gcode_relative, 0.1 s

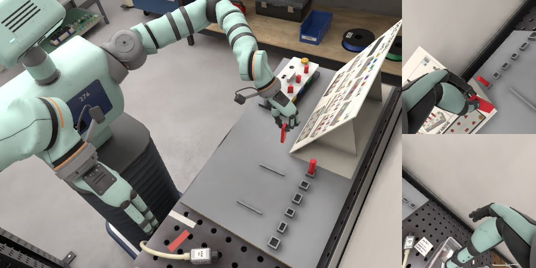R 525 -110 402, 0 0 -100, 100 0 0, 81, tips 13 -10 103, 18 89 104, 3 89 105. L 550 346 163, 1 0 -100, -100 -7 -1, 6, tips 13 -30 104, 18 -49 105, 4 -48 105. Base. Camera 823 -149 866, -51 38 -78, 75 64 -18

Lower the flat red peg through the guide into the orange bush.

T2 G91 G1 X-12.7 Y20.4 Z1.1 A-0.1 B0.0 C-0.3 S0.0
